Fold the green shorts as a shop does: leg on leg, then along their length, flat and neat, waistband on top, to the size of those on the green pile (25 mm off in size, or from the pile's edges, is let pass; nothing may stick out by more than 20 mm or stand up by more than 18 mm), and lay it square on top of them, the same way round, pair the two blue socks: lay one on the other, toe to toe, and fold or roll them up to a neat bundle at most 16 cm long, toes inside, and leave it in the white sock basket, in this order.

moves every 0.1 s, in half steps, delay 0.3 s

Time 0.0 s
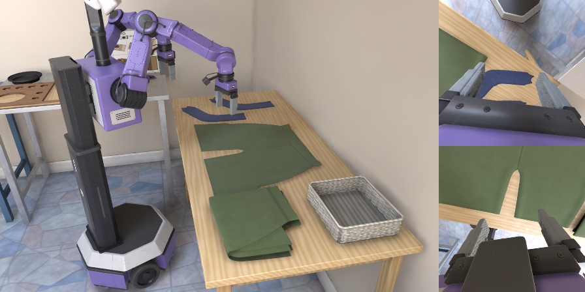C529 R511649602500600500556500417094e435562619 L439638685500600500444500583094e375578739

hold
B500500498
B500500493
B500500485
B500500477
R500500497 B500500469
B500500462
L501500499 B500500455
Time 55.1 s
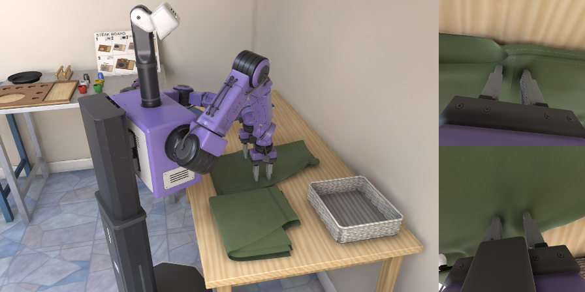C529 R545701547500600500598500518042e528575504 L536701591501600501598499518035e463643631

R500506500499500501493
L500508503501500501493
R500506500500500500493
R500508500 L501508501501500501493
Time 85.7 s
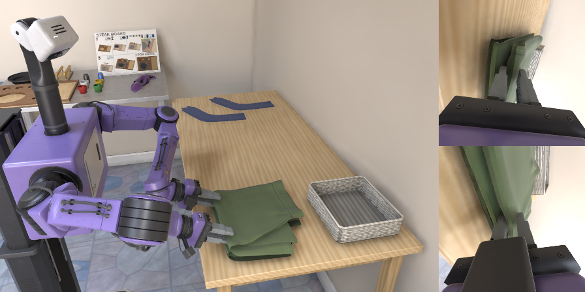C529 R510690456589542519541409510022e468610384 L501689499589541519540409509022e451644569

R462498492 L462498492
R455496490500500503500 L455496490500500503500
R455490490498500504500 L455490490498500504500
R466480493498500510500 L466480493498500510500
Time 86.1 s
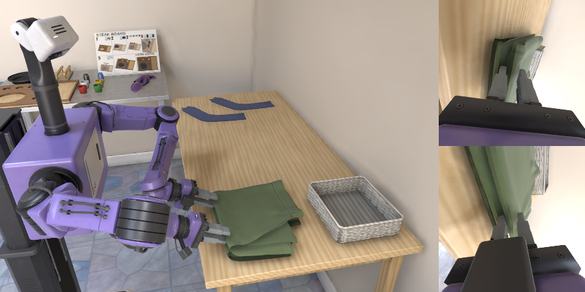C529 R507689455589542520541409510022e467610382 L497689498588542520541409509022e451643568

R480470496497500514500 L480470496497500514500
R493460498496500520500 L492460500496500520500
R500456500495500524500 L497454500495500524500
R504454502495502527500 L503452500496500525500
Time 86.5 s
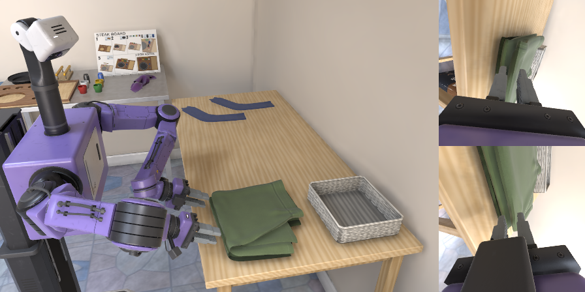C529 R500687453587545519544411510022e466609380 L490687497587546519544411510022e453641566

R510454502495500527500 L510454502495500527500
R517456503495500527500e462450486 L520456504495500527500
R523458504495500527500e465456489 L525460504493500525500
R524464505496500523500 L525466504495500521500
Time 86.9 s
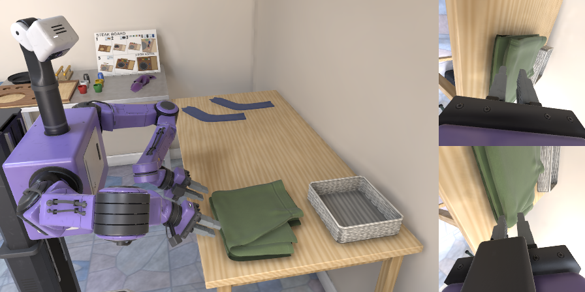C529 R500680453580557517556418513022e460600376 L490680497580557518556418512022e452639569

R521472505497500517500 L521474502497500517500
R514484503498500510500 L514484503
R507492502 L507492502
hold
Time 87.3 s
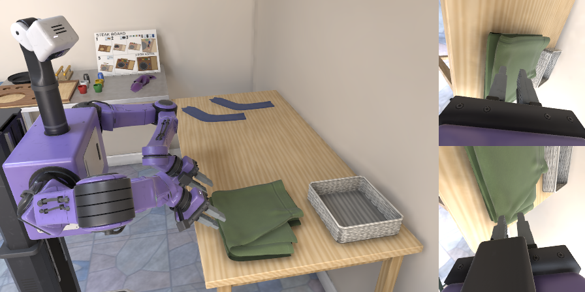C529 R503673454571568516567427515022e454592375 L494673497571568516567427515022e450638572

hold
hold
R503502497498500507493 L501500504498500507493
R506502495495500515500 L504502510495500515500
R510504490495500527500 L506504519493500528494
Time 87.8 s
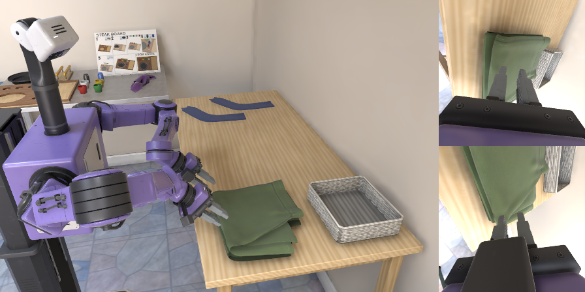C529 R505672454569571515569429516022e453590375 L495672498569571516569429515022e450637572

R512506489492500535494 L509508524492500535500
R516510488491500541500 L510512526491500541497
R516514488491500544500 L510516526490500542500
R515518489491500544500 L510518523491500544500
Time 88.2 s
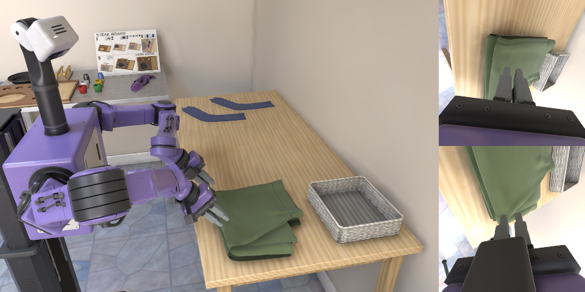C529 R506672453562577513575437517008e453589375 L496672499562577514576437517009e449639574

R513522491491502544500 L509522522491500544500
R512524489491502544500e530520524 L508524520491500544500
R512526492491502544503 L506528519490500542500
R512532492493500545503 L506532519490500542500
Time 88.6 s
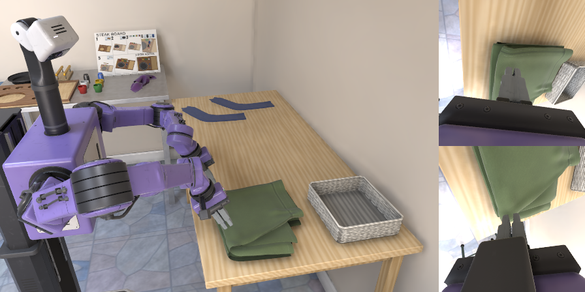C529 R508675451541591508588458520007e453587378 L497675504541591509589458520003e447641576

R512538492493500542496 L505538517493500542500
R507548493494500538500 L505548514494500538500
R504556496496500531500 L504554510495500532500
R503554497498500521500 L500554506496500520500
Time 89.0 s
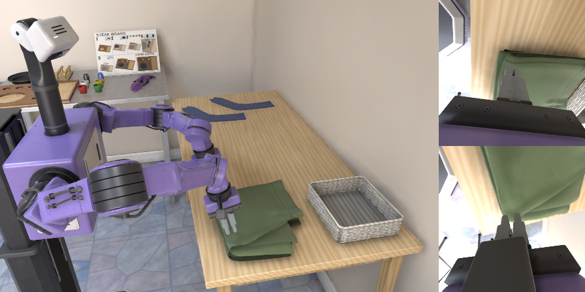C529 R511679450517598503596482521003e459590383 L498680507517598503596482522003e447643576

R501544499 L500544503
R500528500 L499528501
R499512499499500499497 L500514500500500500497
R500504500
